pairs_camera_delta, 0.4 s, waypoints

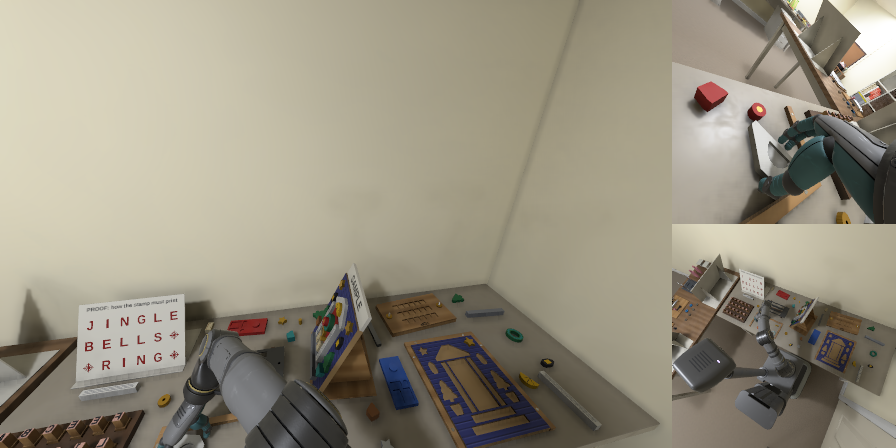R -306 469 469, 0 92 39, -65 30 -70, 51, tips 13 8 105, 20 71 105, 5 71 105. Base. Camera 635, 0 -92 -39

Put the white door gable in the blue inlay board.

position x=+0 y=+1 z=+1 rotation rx=+0.0 ry=+0.0 rz=+0.0 grip=-24 thumb thumb_x=+1 thumb_y=+10 thumb_z=+0 index index_x=+0 index_y=-8 index_z=+0 middle middle_x=+0 middle_y=-8 middle_z=+0 | base forward=+0 left=+0 turn_left=+0.0
